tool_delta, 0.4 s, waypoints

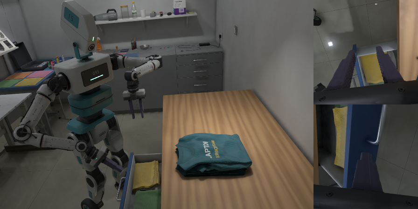R -297 940 1095, 74 68 -4, -67 74 4, 0. L -181 723 1320, 5 99 -11, 100 -5 -5, 46. Base. Camera 1697, -4 44 90, 100 9 0

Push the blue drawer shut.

R498514528504500500500 L508498495500500500500 B500500500
